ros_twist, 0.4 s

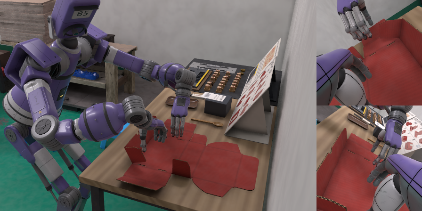R 554 -179 108, 2 7 -100, 23 97 7, 64, tips 15 8 124, 21 87 126, 4 87 125, -12 87 122. L 591 3 79, 2 -4 -100, -18 98 -4, 58, tips 15 -11 125, 21 -83 126, 4 -85 126, -12 -85 122. Base. Camera 940 -1153 764, -31 85 -43, 93 36 4

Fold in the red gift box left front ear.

right_twist: {linear: {x: 0.039, y: 0.136, z: -0.033}, angular: {x: -0.15, y: 0.03, z: 0.44}}
right_gripper: {position: 0.088}
right_thumb: {thumb_x: 0.000, thumb_y: -0.016, thumb_z: 0.000}
right_index: {index_x: 0.000, index_y: 0.014, index_z: 0.000}
right_middle: {middle_x: 0.000, middle_y: 0.014, middle_z: 0.000}
right_ring: {ring_x: 0.000, ring_y: 0.019, ring_z: 0.000}
left_twist: {linear: {x: -0.075, y: 0.103, z: 0.070}, angular: {x: -0.16, y: -0.05, z: 0.48}}
left_gripper: {position: 0.052}
left_thumb: {thumb_x: 0.001, thumb_y: 0.000, thumb_z: -0.001}
left_index: {index_x: 0.000, index_y: 0.000, index_z: -0.001}
left_middle: {middle_x: 0.000, middle_y: 0.000, middle_z: -0.001}
left_ring: {ring_x: 0.000, ring_y: -0.001, ring_z: 0.000}
cmd_vel: {linear: {x: 0.000, y: 0.000}, angular: {z: 0.000}}
